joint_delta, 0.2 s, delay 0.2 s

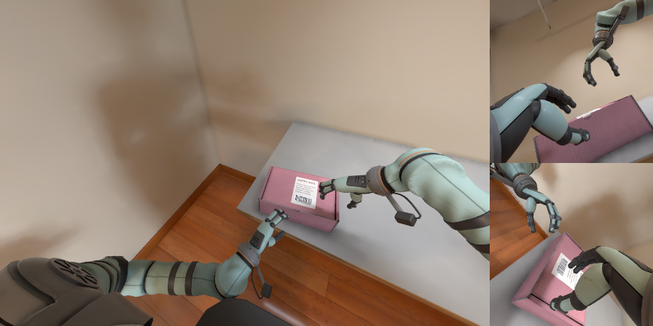R joints 56 42 -38 105 102 -86 -2, 481 -66 155, 11 1 -99, 11 99 2, 57, tips 12 5 105, 18 74 105, 3 75 105. L joints 11 37 -60 122 -62 -59 130, 390 53 88, 75 -46 -47, -57 -9 -82, 42, tips 13 -12 105, 18 -67 106, 3 -67 106. Torso joints 236. Base. Head 24 38. Camera 140 35 584, 63 32 -70, 40 -91 -6

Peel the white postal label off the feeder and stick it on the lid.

R467612565534613475452503t500498500i500501500m500502500 L417595560636540442485519t500510500i500491500m500491500 B500500500
